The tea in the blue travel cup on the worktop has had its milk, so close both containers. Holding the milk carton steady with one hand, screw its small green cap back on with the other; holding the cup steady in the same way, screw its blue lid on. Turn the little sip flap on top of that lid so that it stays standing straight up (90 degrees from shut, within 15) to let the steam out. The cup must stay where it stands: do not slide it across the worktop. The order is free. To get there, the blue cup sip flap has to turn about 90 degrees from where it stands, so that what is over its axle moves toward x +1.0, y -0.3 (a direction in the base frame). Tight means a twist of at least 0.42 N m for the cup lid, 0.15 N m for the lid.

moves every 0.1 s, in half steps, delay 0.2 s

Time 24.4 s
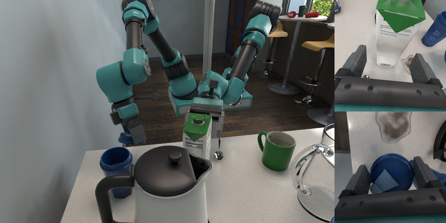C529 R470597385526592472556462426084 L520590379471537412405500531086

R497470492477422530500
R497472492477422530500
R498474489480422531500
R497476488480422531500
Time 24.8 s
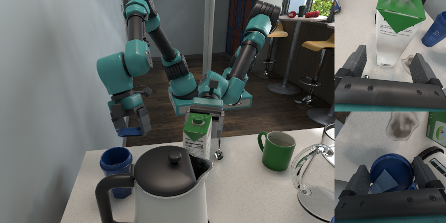C529 R469591383522593471593471476084 L520590379471537412405500531086

R497478488481424530500
R495478486483424531500
R496480483482422534500
R495482482484422533500
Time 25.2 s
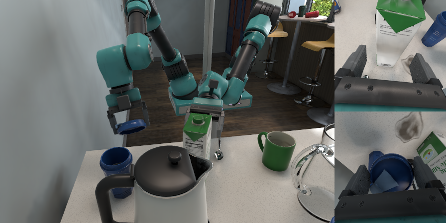C529 R468585380517593469591497542084 L520590379471537412405500531086

R495484482484422533500
R494486480485422535500 L498500501502500499500
R494486477488424535500 L495502511502502499500
R493486476488424535500 L489506522503504498508
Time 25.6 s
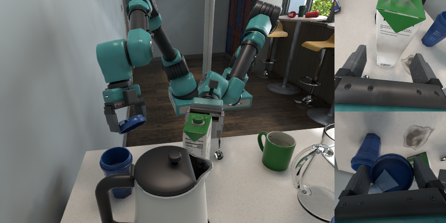C529 R467582377513593467557521580084 L520590379471537412405500531086

R492488474488422535500 L472510541508508497500
R492492474489424537500 L453514552511514495500
R492494471492424537500 L428520544508516494500
R491492470492422537500 L408522524505516497500
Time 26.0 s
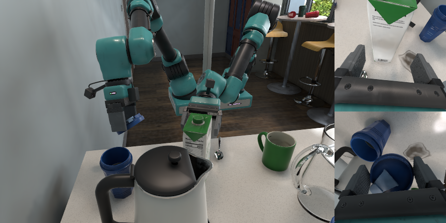C529 R466579372508593465497536593084 L516592385468541415406500535094

R491496470492422537500 L394520490498514501500
R493494468493424539500 L393514460492508506500
R492496467495426539500 L395512438487504506500
R492496467495426539500 L398508429484504508500
